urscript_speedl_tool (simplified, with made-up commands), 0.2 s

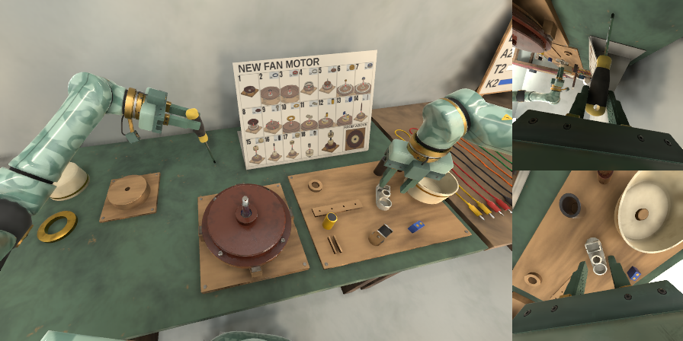R 351 431 314, 0 100 1, 92 0 -39, 39. L -159 331 447, 88 45 18, -20 1 98, 32. Base. Head 6 50. Camera 495, 0 77 64, 100 0 0

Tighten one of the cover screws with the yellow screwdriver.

right: speedl(in_tool([0.000, 0.000, 0.000, 0.00, 0.00, 0.00]), a=5)
right: rq_move(166)
left: speedl(in_tool([-0.001, -0.001, 0.000, -0.03, 0.88, 0.01]), a=5)
left: rq_move(190)
set_base([0.000, 0.000, 0.00])
set_head([0.00, 0.00])
